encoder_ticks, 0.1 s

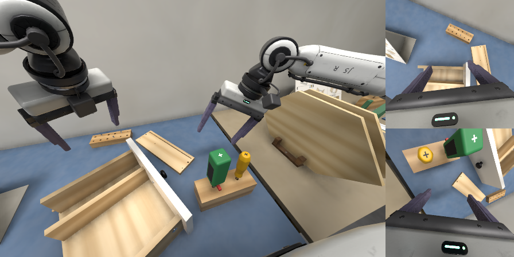R joints 113 64 -97 116 -73 77 77, 436 -205 176, 18 31 -93, 38 85 36, 117. L joints 117 29 -93 103 -89 102 -74, 487 154 239, 35 24 -90, 57 -82 0, 115. Torso joints 290. Base. Camera 151 -26 469, 73 -23 -64, -30 -95 0
3331,2772,946,3370,1221,2922,2928,117,3385,2379,986,3226,1039,3209,1208,115,290,0,0,2048

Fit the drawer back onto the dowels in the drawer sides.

3308,2698,940,3341,1192,2918,2870,117,3384,2379,986,3225,1039,3208,1207,115,290,0,0,2048
